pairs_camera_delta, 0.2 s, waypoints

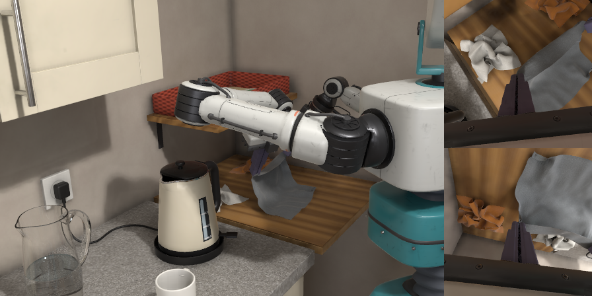R 212 9 1636, -48 73 49, -40 32 -86, 2. L 97 63 1486, -17 68 71, 91 -17 38, 2. Base. Camera 672, -4 -94 -33

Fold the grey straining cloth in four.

R: position x=-4 y=+11 z=+8 rotation rx=-0.3 ry=-1.0 rz=-0.2 grip=+2 | L: position x=+5 y=+15 z=+2 rotation rx=+0.3 ry=+0.3 rz=+0.2 grip=+2 | base forward=+0 left=+0 turn_left=+0.0
